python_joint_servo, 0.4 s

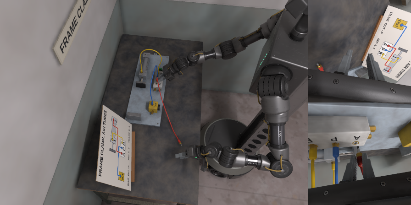R joints 38 -11 -40 49 -12 -37 21, 681 108 105, 59 43 -68, -59 81 -1, 13. L joints -38 29 34 119 -28 -38 -27, 334 566 138, 70 27 -66, 55 38 74, 34. Torso joints 891. Base. Camera 284 1009 1389, 23 -48 -85, -90 -43 0
right.servo_j([0.672, -0.186, -0.701, 0.863, -0.210, -0.654, 0.366])
right.gripper.move(0.013)
left.servo_j([-0.665, 0.499, 0.586, 2.070, -0.487, -0.667, -0.465])
left.gripper.move(0.034)
torso.move(0.891)
base.move(0.000, 0.000, 0.000)

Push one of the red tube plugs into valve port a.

right.servo_j([0.671, -0.196, -0.703, 0.850, -0.168, -0.657, 0.376])
right.gripper.move(0.000)
